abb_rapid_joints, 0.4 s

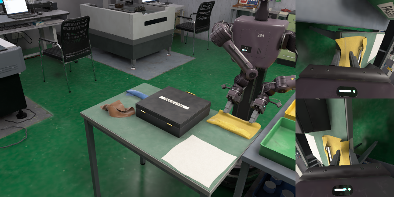R joints 100 -15 -132 111 -76 -36 141, 407 -13 19, 66 -9 -75, -74 11 -67, 28. L joints 79 56 -123 129 -13 -60 23, 429 140 20, 66 -10 -74, 74 -11 67, 28. Torso joints 665. Base. Camera 1713 298 797, -73 -49 -48, -56 83 1
T_ROB_R: MoveAbsJ [99.8,-15.0,-131.6,111.3,-76.3,-36.3,140.6], vmax, fine, tool0;
T_ROB_R: g_MoveTo 28.2;
T_ROB_L: MoveAbsJ [78.9,56.4,-123.0,129.2,-12.6,-59.5,23.2], vmax, fine, tool0;
T_ROB_L: g_MoveTo 28.3;
Set_torso [664.7];
Set_base [0.0,0.0,0.0];

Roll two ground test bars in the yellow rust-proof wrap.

T_ROB_R: MoveAbsJ [100.0,-15.1,-131.4,111.5,-76.7,-36.2,140.9], vmax, fine, tool0;
T_ROB_R: g_MoveTo 19.5;
T_ROB_L: MoveAbsJ [78.9,56.6,-122.7,129.5,-13.3,-59.8,23.5], vmax, fine, tool0;
T_ROB_L: g_MoveTo 19.3;
Set_base [0.1,-0.1,0.0];
